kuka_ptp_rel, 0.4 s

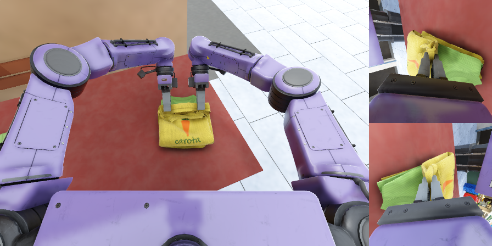R joints 90 9 73 55 12 -147 13, 460 -65 83, -74 -4 -67, -67 -4 74, 10. L joints 104 7 48 61 20 -125 -6, 452 69 83, -74 -4 -67, 67 4 -74, 11. Torso joints 691. Base. Head 0 62. Camera 115 0 588, 47 0 -88, 0 -100 0

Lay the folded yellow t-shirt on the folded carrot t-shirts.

R: PTP_REL {A1 -0.07, A2 -3.88, A3 -4.70, A4 -6.73, A5 5.25, A6 -2.69, A7 -2.18}
R: GRIP(7.5)
L: PTP_REL {A1 -2.58, A2 -1.75, A3 -0.47, A4 -5.01, A5 2.30, A6 -3.45, A7 0.72}
L: GRIP(7.3)
SET_torso({t1 1.5})
